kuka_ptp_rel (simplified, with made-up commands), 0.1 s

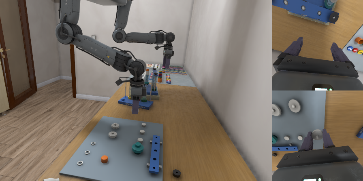R joints -14 3 -11 89 1 -74 -13, 321 -194 82, 1 0 -100, -40 91 0, 34. L joints -14 -6 25 112 3 -97 -4, 310 385 222, 0 0 -100, -42 91 0, 94. Torso joints 711. Base. Camera 611 -888 428, -37 88 -31, 91 41 6

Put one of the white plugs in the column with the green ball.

R: PTP_REL {A1 -0.07, A2 0.97, A3 -3.83, A4 2.44, A5 1.58, A6 -2.03, A7 1.34}
R: GRIP(0.1)
